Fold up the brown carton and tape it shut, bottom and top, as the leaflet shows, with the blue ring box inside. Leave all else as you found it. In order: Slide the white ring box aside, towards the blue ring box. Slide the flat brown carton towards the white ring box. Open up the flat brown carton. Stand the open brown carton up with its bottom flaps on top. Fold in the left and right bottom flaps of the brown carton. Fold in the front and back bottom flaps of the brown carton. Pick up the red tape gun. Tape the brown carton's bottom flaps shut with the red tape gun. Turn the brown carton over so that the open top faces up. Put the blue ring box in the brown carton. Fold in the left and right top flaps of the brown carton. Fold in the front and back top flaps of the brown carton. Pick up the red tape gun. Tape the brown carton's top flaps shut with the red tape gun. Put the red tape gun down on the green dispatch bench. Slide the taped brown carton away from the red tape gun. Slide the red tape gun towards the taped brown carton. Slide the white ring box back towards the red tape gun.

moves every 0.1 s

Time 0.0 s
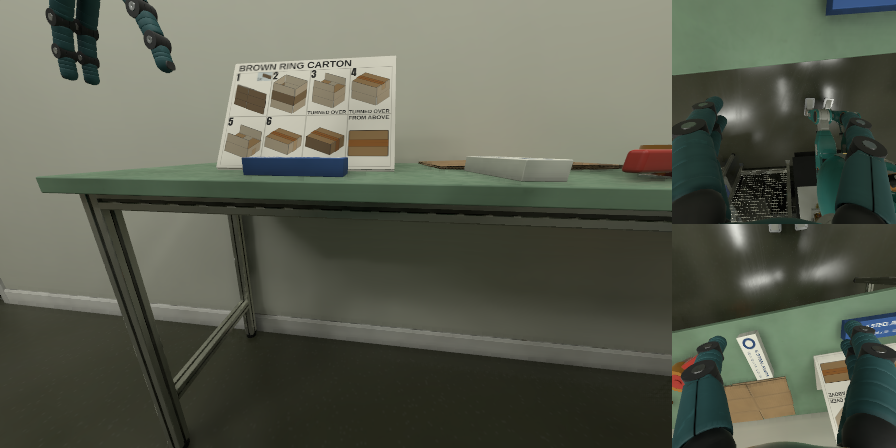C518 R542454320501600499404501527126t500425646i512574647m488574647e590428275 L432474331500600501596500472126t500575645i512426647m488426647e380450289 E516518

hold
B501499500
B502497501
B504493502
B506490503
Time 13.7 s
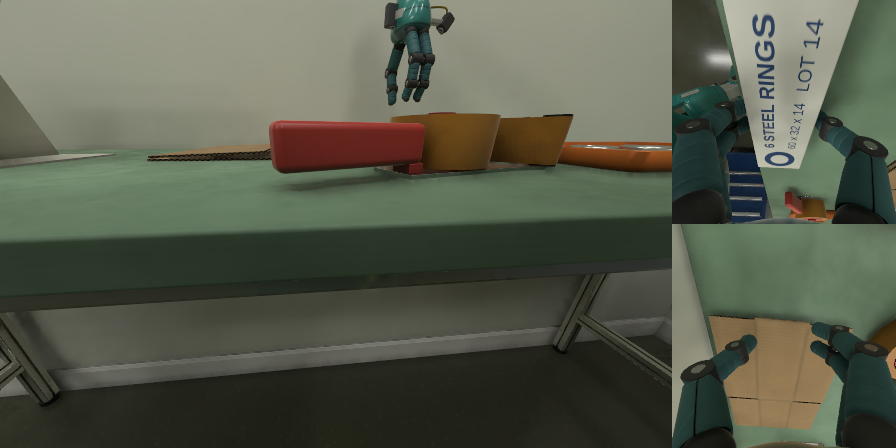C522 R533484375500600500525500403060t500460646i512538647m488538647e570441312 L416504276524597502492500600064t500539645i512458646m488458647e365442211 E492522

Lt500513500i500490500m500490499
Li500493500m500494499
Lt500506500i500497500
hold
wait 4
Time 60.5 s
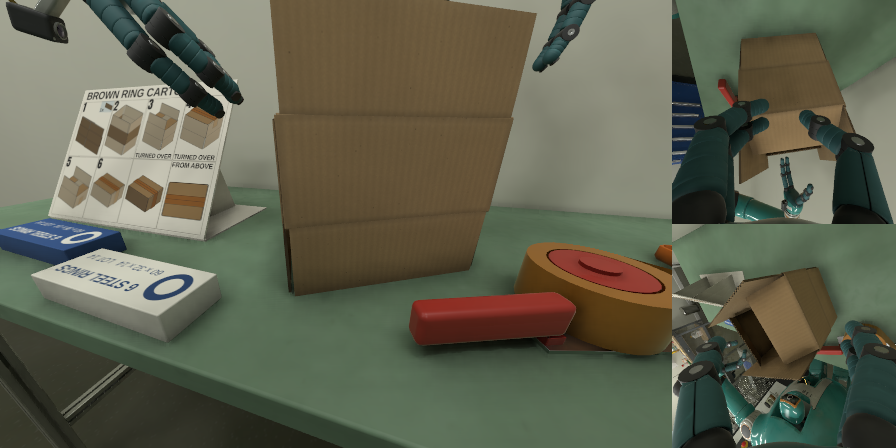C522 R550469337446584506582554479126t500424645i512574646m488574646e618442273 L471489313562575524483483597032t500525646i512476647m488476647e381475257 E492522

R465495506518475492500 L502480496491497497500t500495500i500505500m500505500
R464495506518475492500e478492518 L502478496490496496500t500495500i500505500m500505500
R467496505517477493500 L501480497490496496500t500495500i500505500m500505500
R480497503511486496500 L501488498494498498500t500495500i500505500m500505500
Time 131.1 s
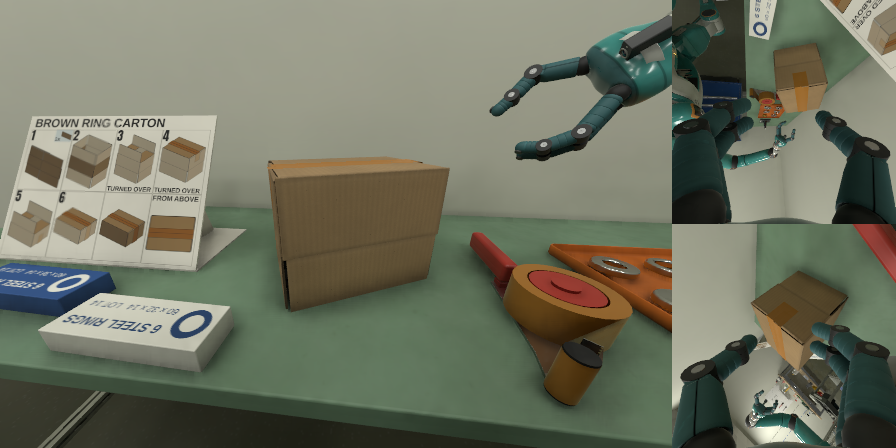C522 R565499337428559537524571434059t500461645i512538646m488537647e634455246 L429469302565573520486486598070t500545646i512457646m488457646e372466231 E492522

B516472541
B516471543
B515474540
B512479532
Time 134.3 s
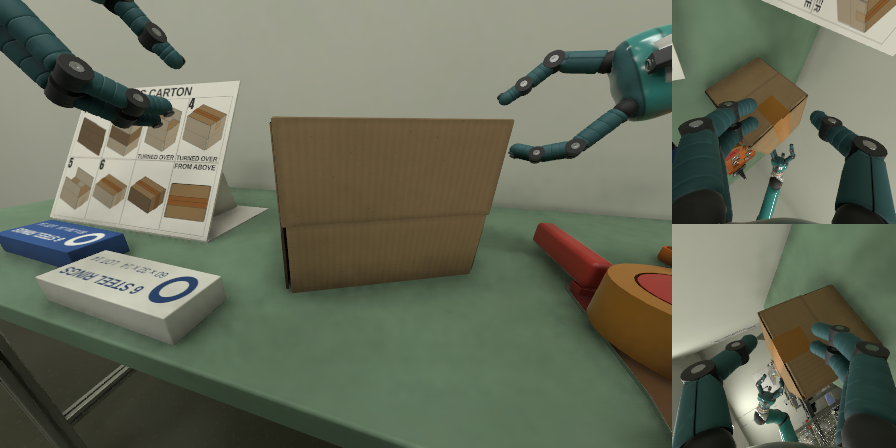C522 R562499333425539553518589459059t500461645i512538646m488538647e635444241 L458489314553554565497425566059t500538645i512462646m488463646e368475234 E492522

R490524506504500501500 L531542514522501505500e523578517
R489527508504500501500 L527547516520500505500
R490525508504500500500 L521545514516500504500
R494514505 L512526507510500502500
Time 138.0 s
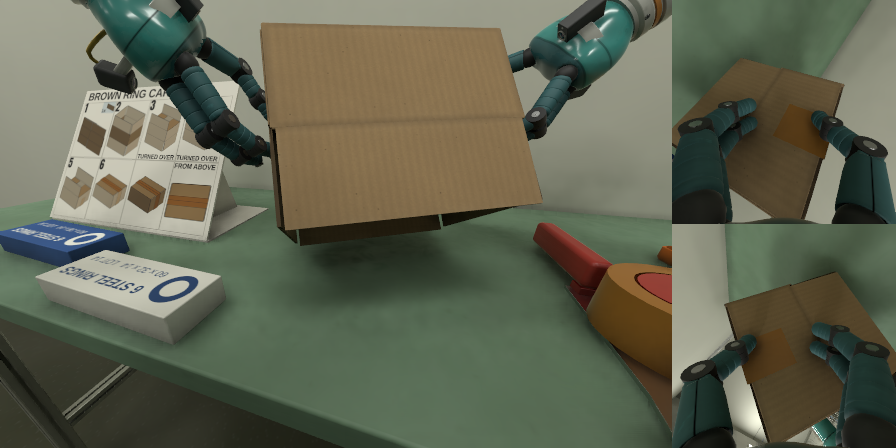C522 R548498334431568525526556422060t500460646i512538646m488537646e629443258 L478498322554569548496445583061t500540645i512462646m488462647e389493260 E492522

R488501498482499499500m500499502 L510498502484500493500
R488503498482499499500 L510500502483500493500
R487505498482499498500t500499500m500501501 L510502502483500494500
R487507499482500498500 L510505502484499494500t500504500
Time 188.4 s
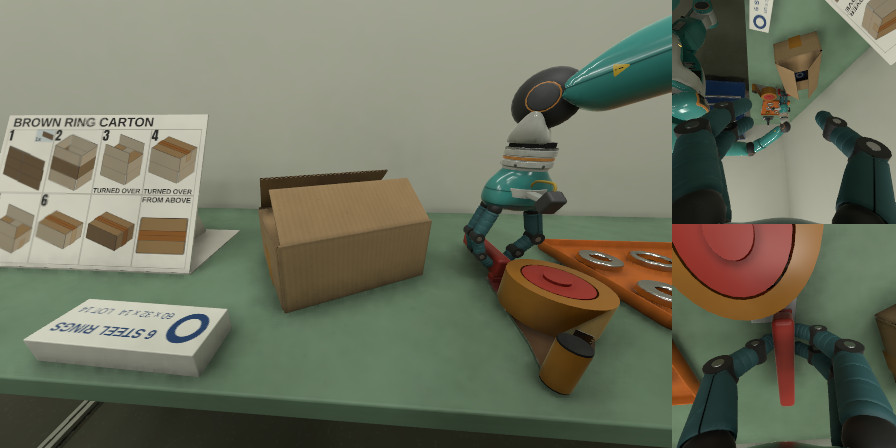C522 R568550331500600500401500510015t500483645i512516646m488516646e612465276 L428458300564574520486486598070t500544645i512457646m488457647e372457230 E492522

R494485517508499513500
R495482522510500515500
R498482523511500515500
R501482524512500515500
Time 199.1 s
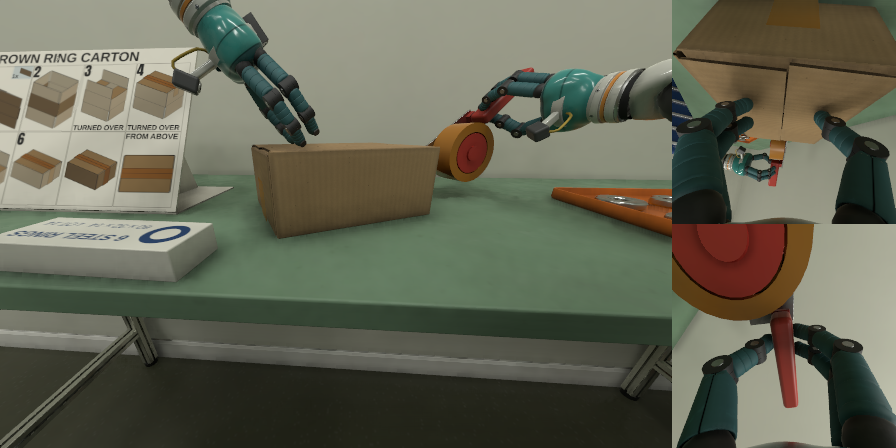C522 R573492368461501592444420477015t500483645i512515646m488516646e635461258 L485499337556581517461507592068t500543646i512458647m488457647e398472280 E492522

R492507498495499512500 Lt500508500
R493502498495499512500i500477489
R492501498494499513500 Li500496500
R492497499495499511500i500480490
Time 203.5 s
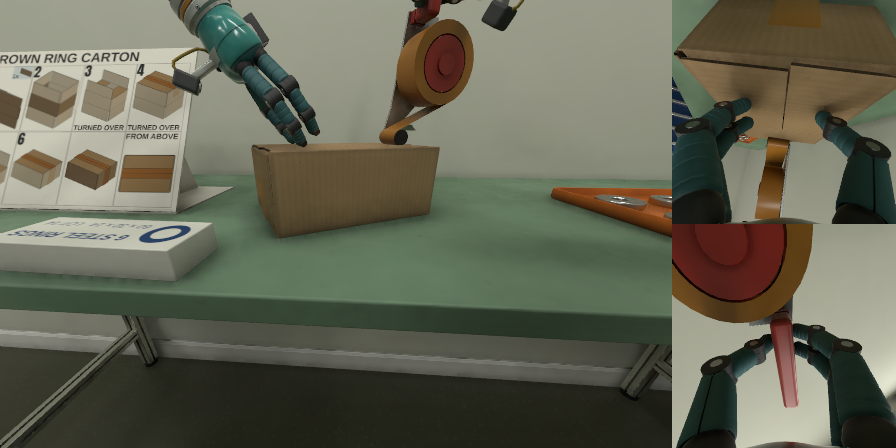C522 R534455351462500593408492462015t500483644i512514646m488516646e626455273 L485499337556581517461507592070t500544645i512457647m488457647e398472280 E492522

Lt500506500i500501500
R500506502499500499500
R500507502
R499508502
R499510502 Lt500505501
hold
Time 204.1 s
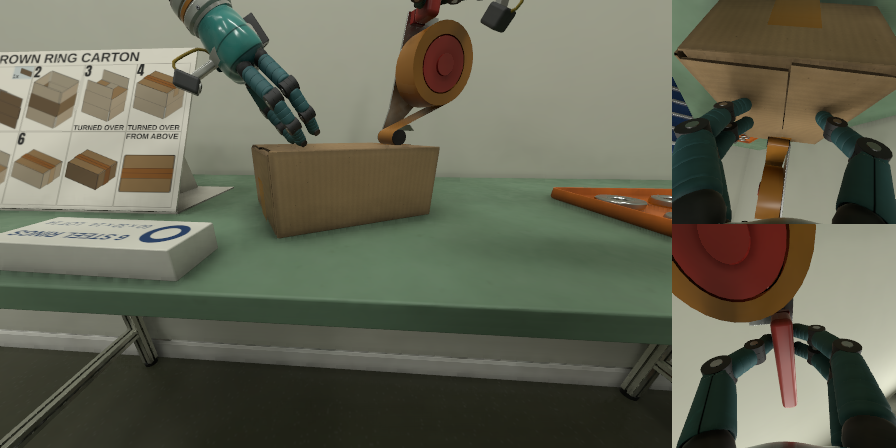C522 R534455351462499593408492462015t500483644i512515647m488515646e626456273 L485499337556581517461507592070t500544645i512457647m488457647e398472280 E492522

hold
Rt500531483i500475489
Lt500505501
R496507501500500498500 L496508500498500501500i500501500
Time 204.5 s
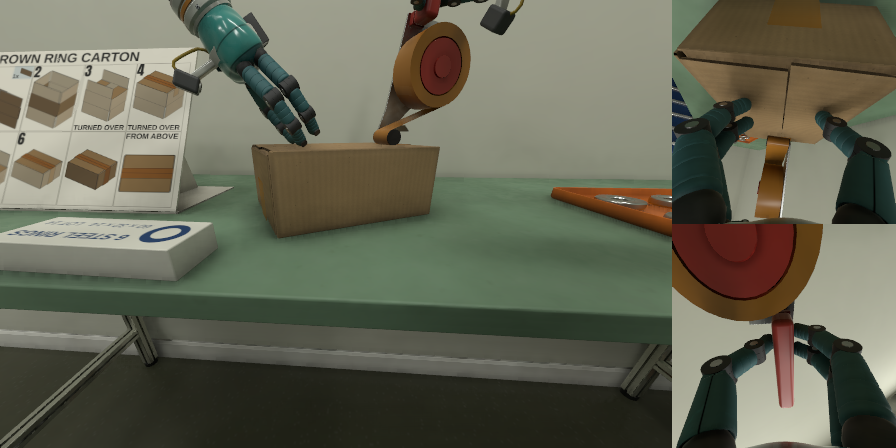C522 R534455351462500593408492462015t500483644i512515647m488515646e626456273 L485499337556581518461507592070t500544645i512457647m488457647e398472280 E492522

R479504494504500493500 L486494494503500499500
R461501486508500488500 L474477489509500498500t500504500
R457502483506500489500 L470460487511501496500t500497500i500503500m500503500
R464504485502500494500 L471457486509501495500t500488499i500508500m500508500
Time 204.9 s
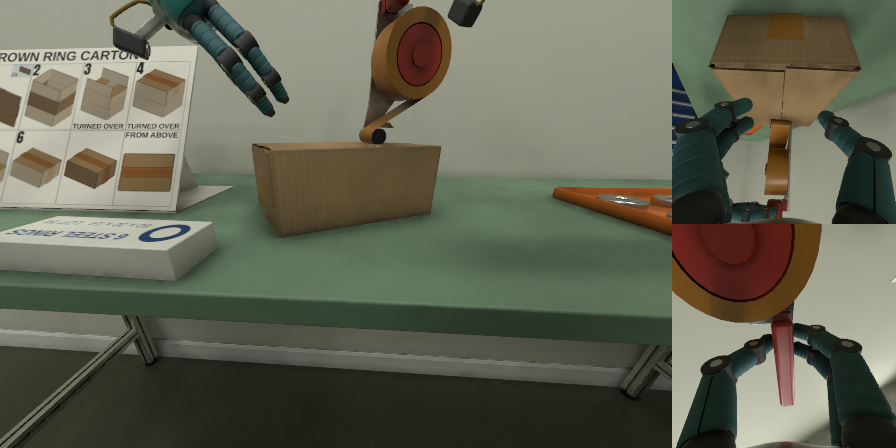C522 R519454345462495593407506463015t500482644i512515647m488515646e618461285 L475487332559576527462497592071t500547646i512459647m488459647e388468272 E492522

R466506486500500497500e467508531 L474457488507501494500t500497499i500499500m500499500
R462507486500500497500 L474456489506502494500t500500499m500497500
R459507485500500497500 L473457490505502494500t500503500
R458508484500499497500 L473458490505501494500
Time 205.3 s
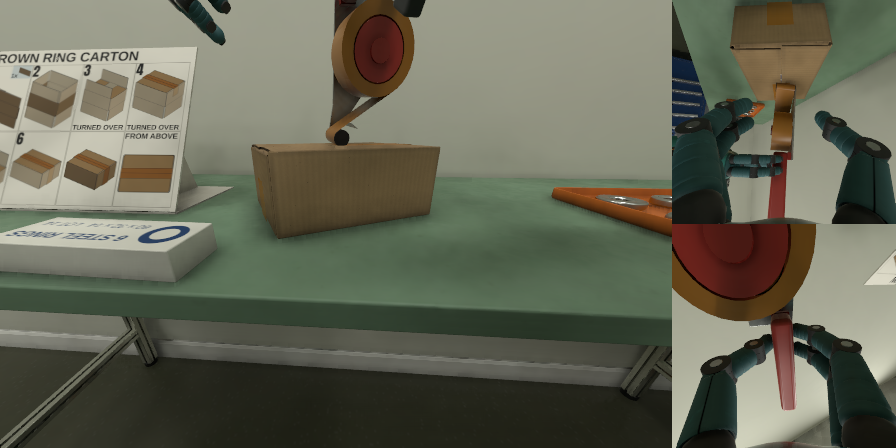C522 R503454338462495592408509463015t500482644i512515647m488515646e600464298 L464468327566567533463491592069t500544645i512458647m488458647e379463261 E492522

R458508484500499497500 L474457490505501494500
R458508484499500496500e446502521 L474457490505501494500
R456508483499500496500e445498518 L474458491505501494500
R454508482499500496500e444499514 L473458490505501494500
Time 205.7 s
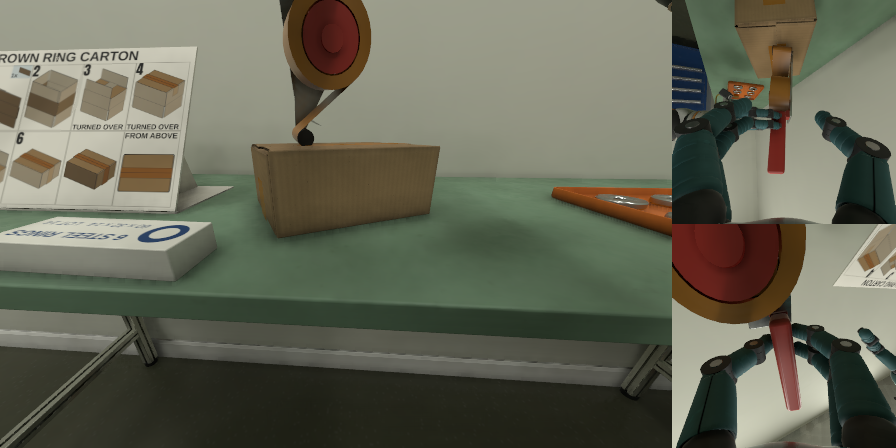C522 R485454331462495592408514463015t500482644i512514647m488516646e577465308 L452448322572558537463487592070t500544646i512457647m488457647e373458253 E492522

R455508483499500496500e443500508 L474457490505501494500
R456508483500500496500e444498503 L474456490506501493500
R459508484502500491500e451494500 L474458491506501493500
R462509485504500486500e458489497 L474458491505501494500
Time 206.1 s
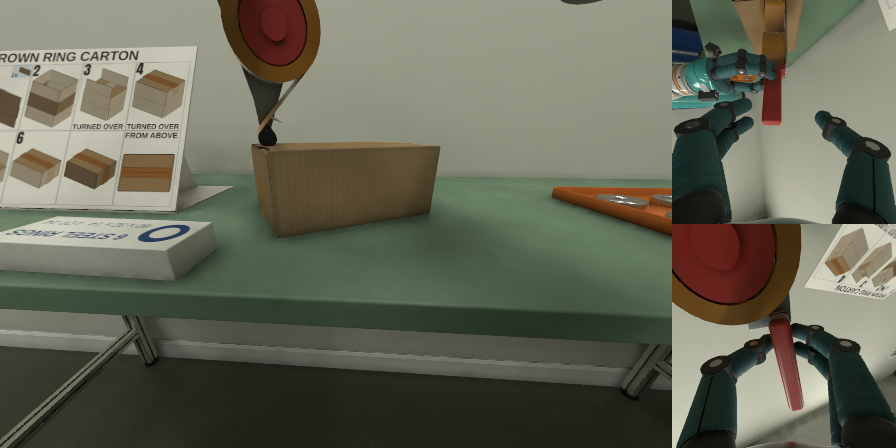C522 R467455323462495592410526464015t500482644i512514647m488516646e554462310 L441429318578547541463483591070t500544646i512457647m488457647e371454247 E492522

R464509486505500483500 L474457490505501494500
R465510487506500483500 L476460491505501495500
R466510487507499483500 L485476494504501497500
R469509487507500483500i500474487
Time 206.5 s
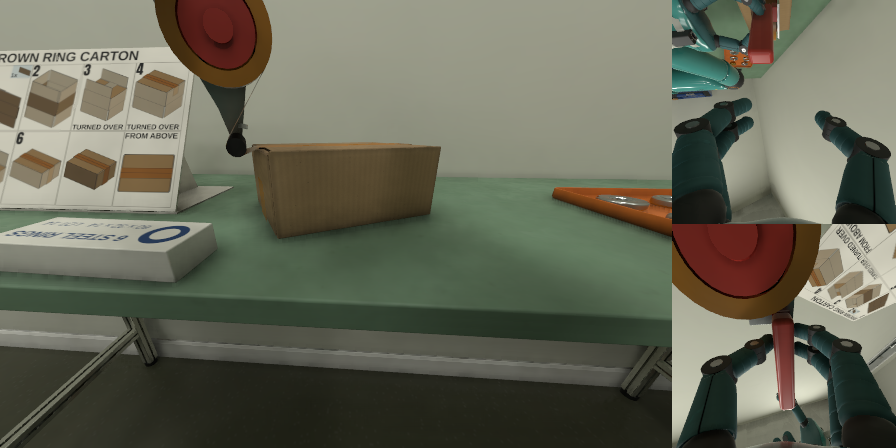C522 R451460317460496592421552468015t500483644i512515647m488515646e538457306 L433415314581540542463479591070t500544646i512457647m488457647e371450245 E492522

R472513488507500483500
R473516489507500482500
R474518490507500482500
R475519489507500482500e475494488
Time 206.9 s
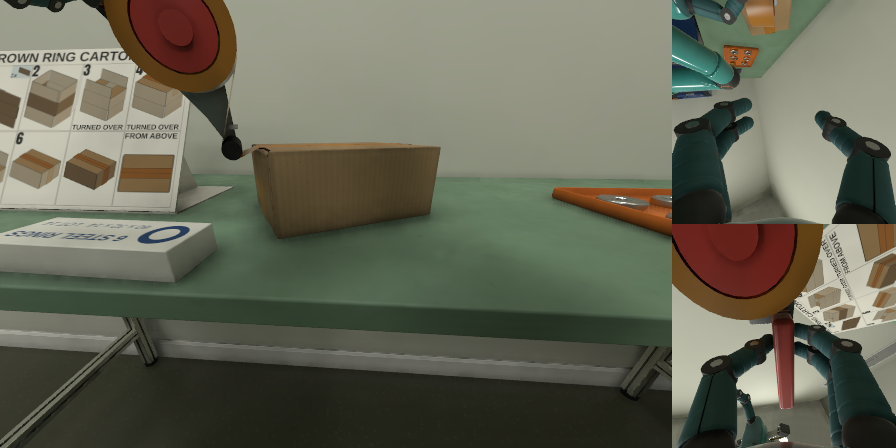C522 R441466313460497592434571474015t500483644i512515647m488515646e525455301 L433415314581540542463479591070t500544646i512457647m488457647e370451245 E492522

R476520490507500482500e474495486 L500500500
R478521491507500482500e476498486
R481523492507500482500e479501487
R483523493507500483500e480502487
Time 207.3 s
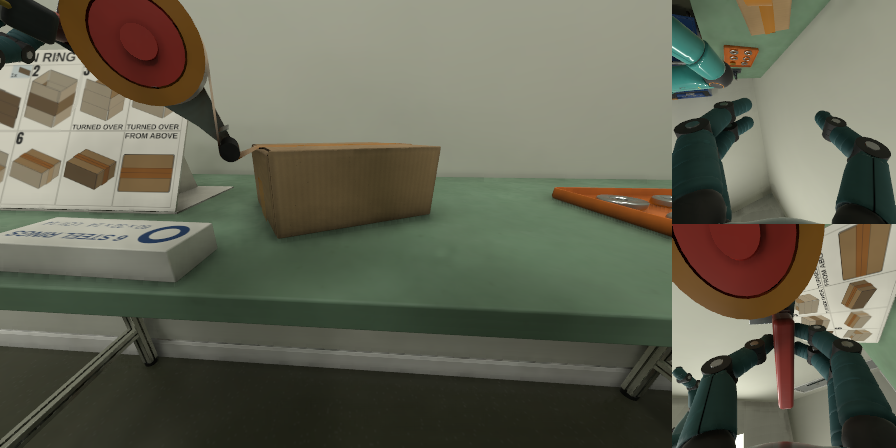C522 R430477308459498591458589484015t500483644i512516647m488515646e514455295 L433415314581540542463479591070t500544646i512457647m488457647e371450245 E492522

R485524494506500484500e482503488
R486525494506500483500 Le499499497
R488525494507500483500
R490524495506499485500
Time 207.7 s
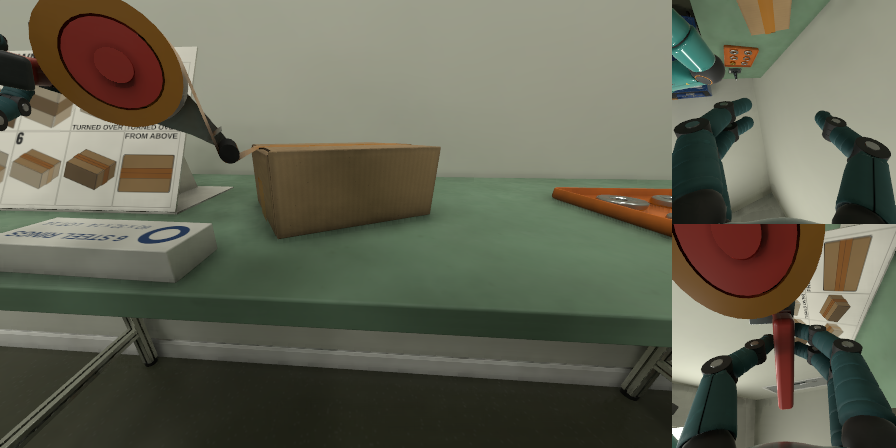C522 R424488306459498591481598493015t500483644i512516647m488515646e506457289 L433415314581540542463479591070t500544646i512457647m488457647e370450245 E492522

R494516497504500490500
R498504500t500530484i500472486
hold
hold
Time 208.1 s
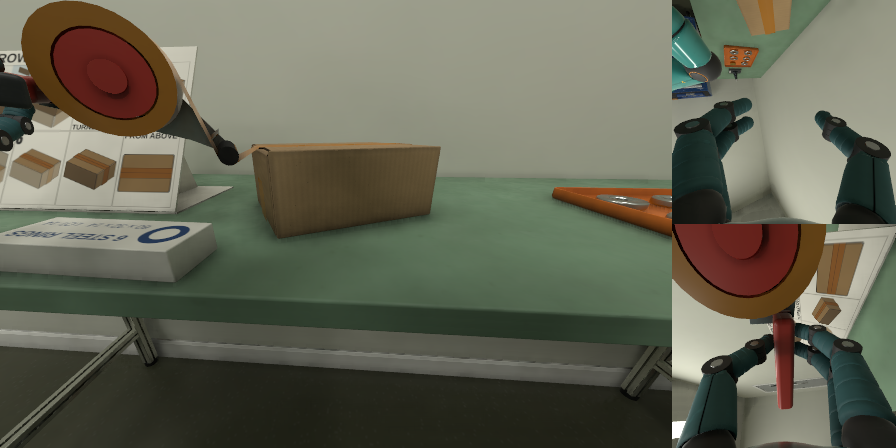C522 R423491305459499591486599495015t500483644i512516647m488515646e504458287 L433415314581540542463479591070t500544646i512457647m488457647e370450245 E492522

R500500500500499499500
R500500500
R505502502500501499500
R512506504500504499500
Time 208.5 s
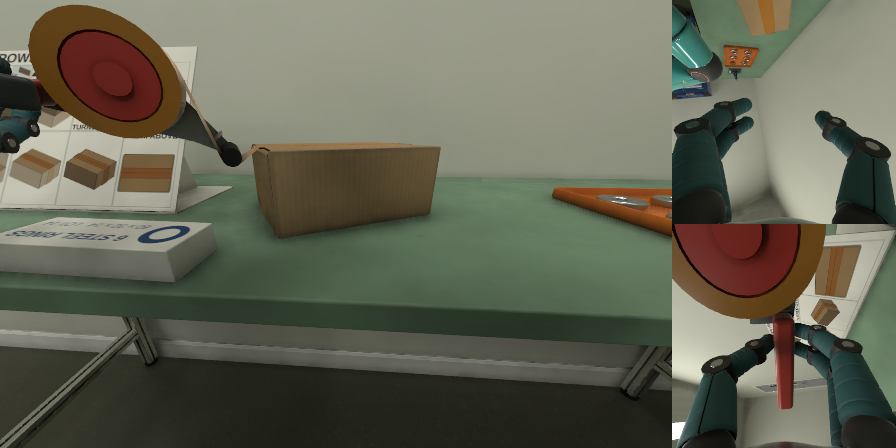C522 R424492306460499591486599495015t500483644i512516647m488515646e504458288 L433415314581540542463479591070t500544646i512457647m488457647e370450245 E492522

R514508505500504499500
R512505505
R511502504501501498500
R510502504
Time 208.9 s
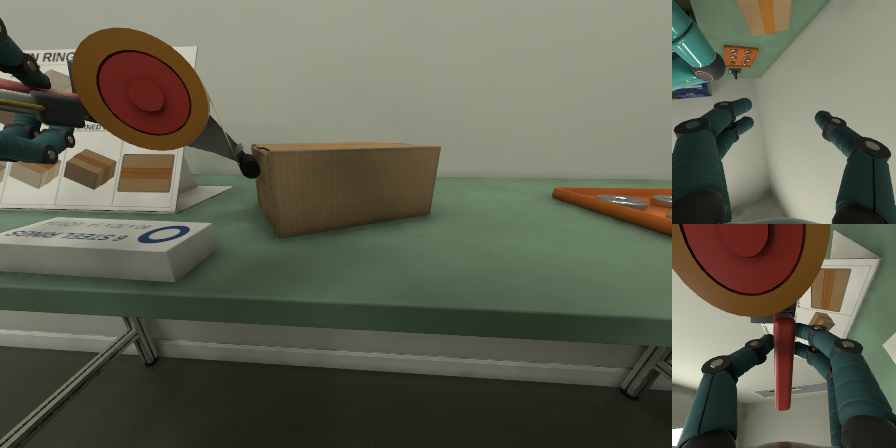C522 R430494308462500592487599495015t500483644i512517647m488515646e507459290 L433415314581540542463479591070t500544646i512457647m488457647e370450245 E492522

R508502504
Ri500470485m500474487
hold
hold
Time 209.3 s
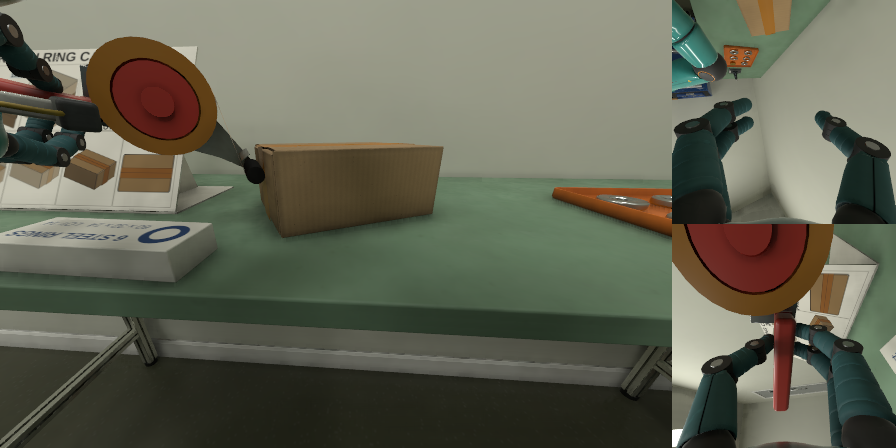C522 R431495308462500593486599495015t500483644i512517647m488515646e508459291 L433415314581540542463479591070t500544646i512457647m488457647e370450245 E492522

R502504501502503496500
R500507500502504494500
R483504493501503496500
R464497486500501500500
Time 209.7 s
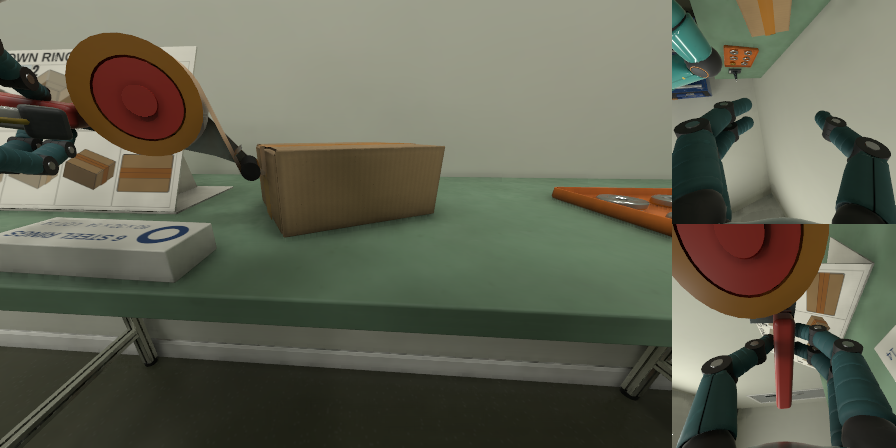C522 R426496307466500594489599496015t500483644i512516647m488515646e504461288 L433415314581540542463479591070t500544646i512457647m488457647e370450244 E492522

R460494482499500502500
R466492484499500503500
R469491486499500504500
R473488488499499504500
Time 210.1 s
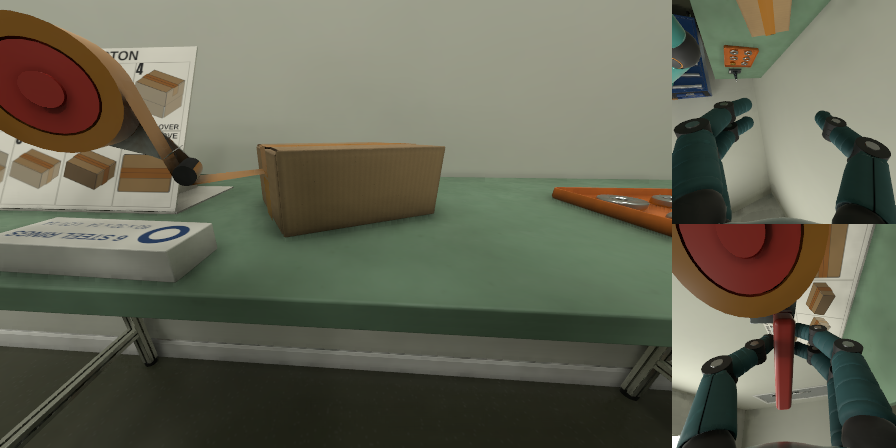C522 R411493300466500594483598494015t500483644i512516647m488515646e494465277 L433415314581540542463479591070t500544646i512457647m488457647e370450245 E492522

R492476496499499503500
R513461505499500503500e513473516
R523454510498500504500e521466523
R525454510498499506500
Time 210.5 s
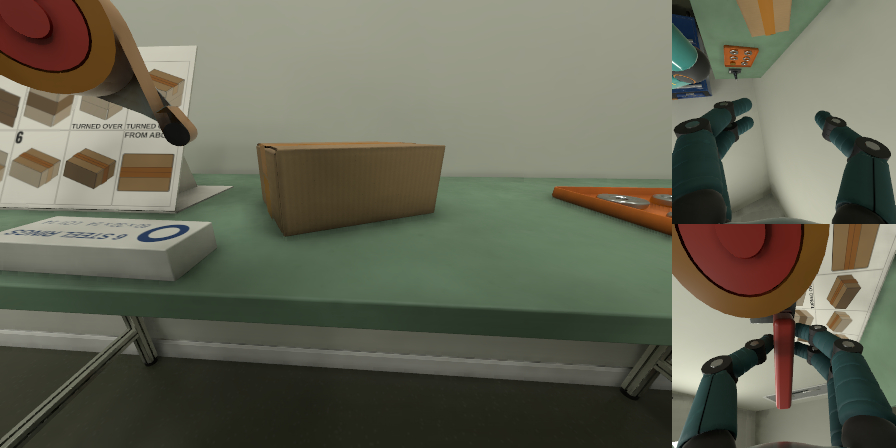C522 R416476302466501594476597490015t500483644i512516647m488515646e497456281 L433415314581540542463479591070t500544646i512457647m488457647e370450245 E492522

R525455510498500507500
R526459510497500507500
R534471514497500507500
R543483518498500508500
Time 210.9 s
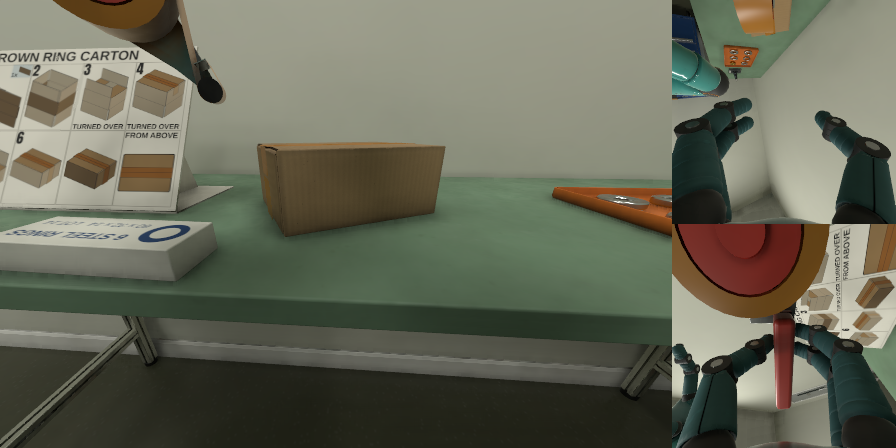C522 R430461308465502594464592485015t500483644i512516647m488515646e510447291 L433415314581540542463479591070t500544646i512457647m488457647e370450245 E492522

R547488520498501508500
R547489519497501507500
R546490519497500507500
R546490520497500508500e549498518
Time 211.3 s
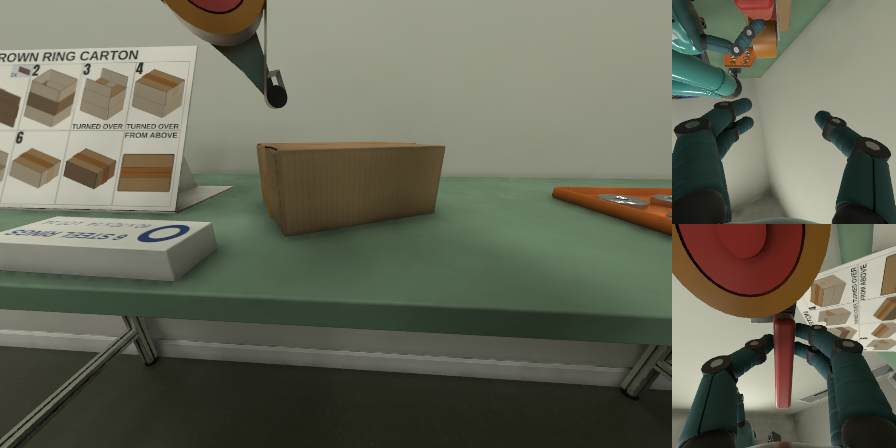C522 R450457317465502594453586480015t500483644i512516647m488515646e530446302 L433415314581540542463479591070t500544646i512457647m488457647e370450245 E492522

R547490520497501508500e551498515
R547490519497501507500e551500511
R547491519497500507500e555503508
R546490519497500508500t500529485i500470484e557502504
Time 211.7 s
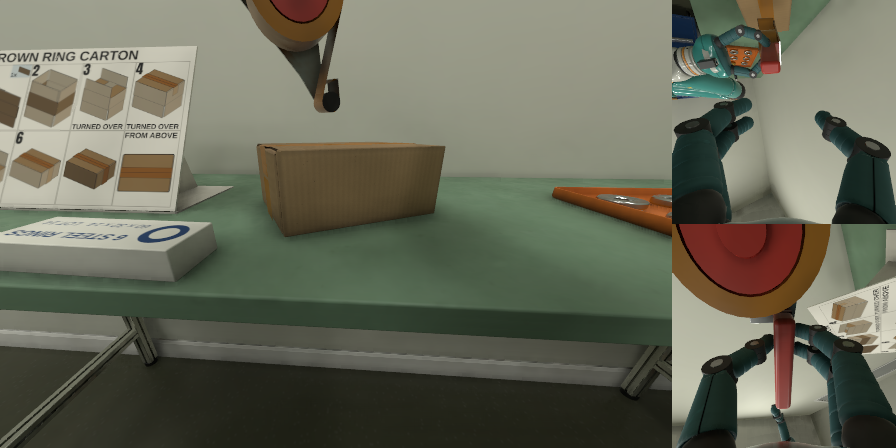C522 R471453325465502594442578476015t500483644i512516647m488515646e553447307 L433415314581540542463479591070t500544646i512457647m488457647e370450245 E492522

R546489519496500511500e557503499
R545486519495500513500
R546485519494501514500
R546487519494501515500
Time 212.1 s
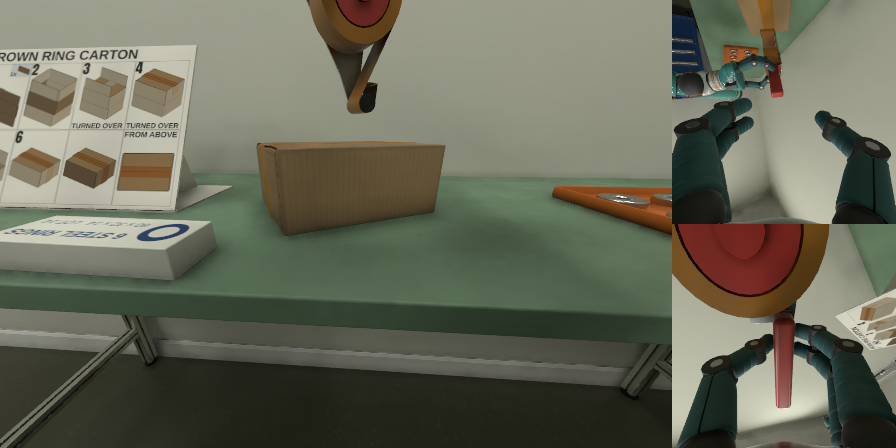C522 R492447334465503594427562470015t500483644i512516647m488515646e579449305 L433415314581540542463479590070t500544646i512457647m488457647e370450245 E492522

R546489518494500515500
R547490519495500515500
R548491519495500515500
R547493519494500514500e553500463
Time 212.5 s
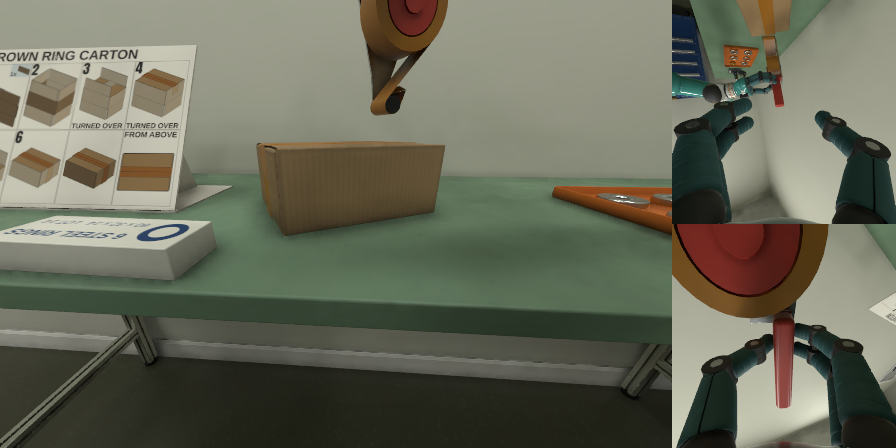C522 R512443342464504593415540465015t500483644i512516647m488515646e604453294 L433415314581540542463479591070t500544646i512457647m488457647e370450245 E492522

R547494519494500514500e548495458
R548495520494500515500
R548498520494500515500
R547500519494500515500
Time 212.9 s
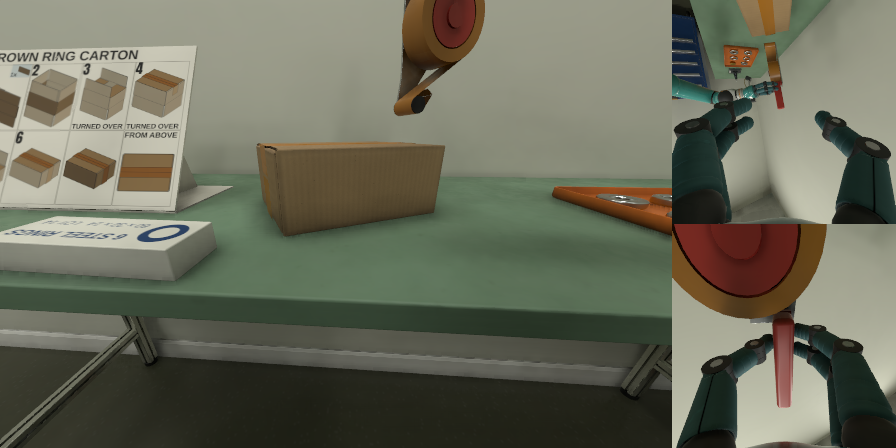C522 R533442351463505593409516462015t500483644i512515647m488515646e623451275 L433415314581540542463479591070t500544646i512457647m488457647e370450245 E492522

R546503518494501516500
R545505518494501517500
R542507517495500516500
R538509516495500514500
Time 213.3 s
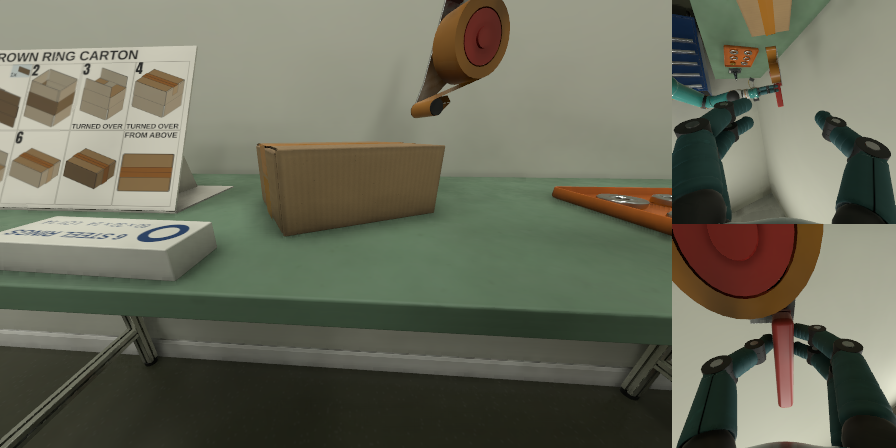C522 R553445359462504592408490463015t500483645i512515646m488515646e632446258 L433415314581540542463479591070t500544646i512457647m488457647e370450245 E492522

R536510515495500514500
R535510514495500514500
R532511513495500514500
R528512511495501515500
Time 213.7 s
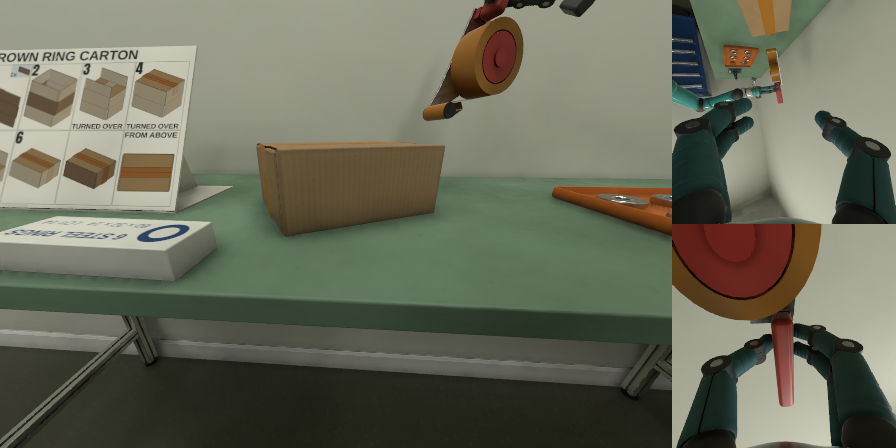C522 R567451365461504592412468464015t500482645i512515646m488515646e633443251 L433415314581540542463479591070t500544646i512457647m488457647e370450245 E492522

R524513509495501515500
R520513508496501515500
R518513507496501515500
R516512506497501514500
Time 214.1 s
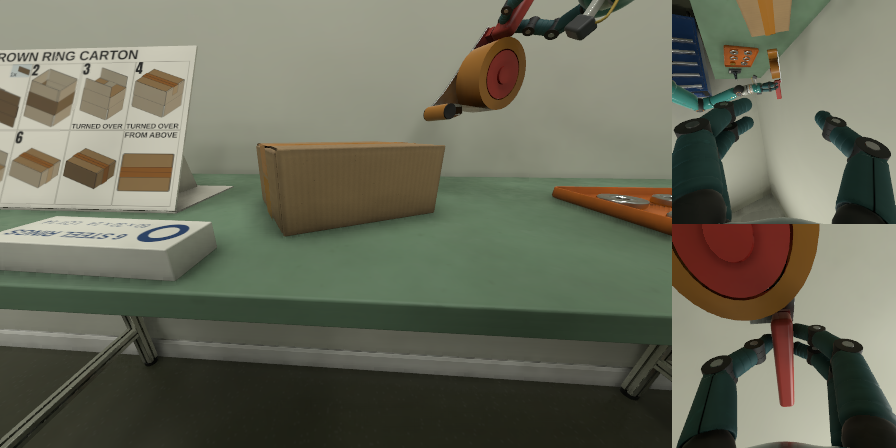C522 R576457369462502592421447468015t500482645i512515646m488515646e633443250 L433415314581540542463479591070t500544646i512457647m488457647e370450245 E492522

R510507504498500509500
R504502501
Rt500531484i500473486
hold
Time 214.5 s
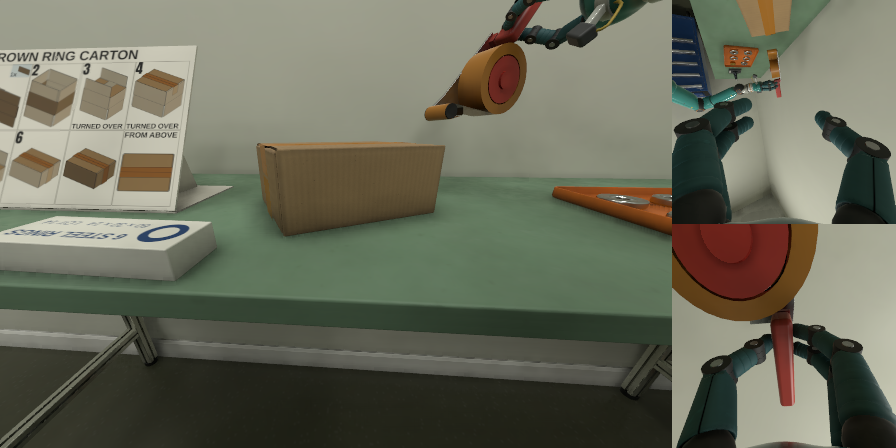C522 R578458370462501592424443469015t500482645i512514646m488515646e634443250 L433415314581540542463479591070t500544646i512457647m488457647e370450245 E492522

R499499500500500501500
hold
R500495499 L500497499
R500485498501500500500e501492498 L500488497e500488496
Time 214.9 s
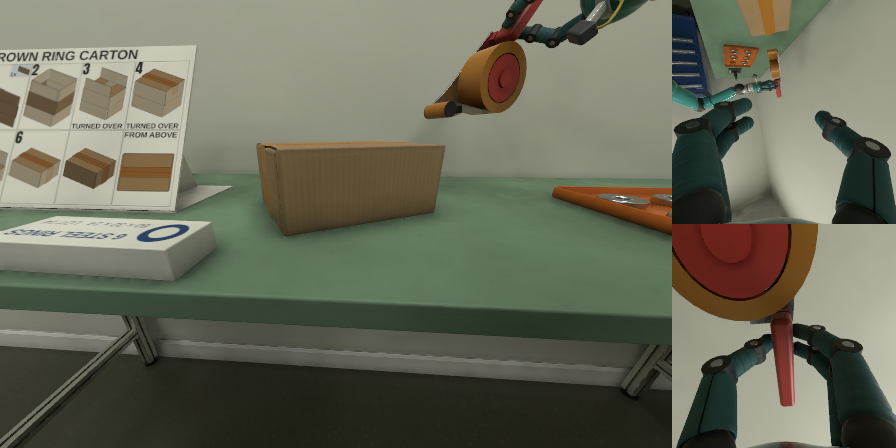C522 R578458369462501592424442469015t500482645i512514646m488515646e634443250 L433414314581540542463479591070t500544646i512457647m488457647e370450245 E492522

R500475497e502485497 L500478495501499500500e501478492
R500467497502500501500e502483497 L500470494502499500500e503472492
R500473498e503488498 L500473497501500500500e504474495
R500474499e503492498 L501475498e505474494
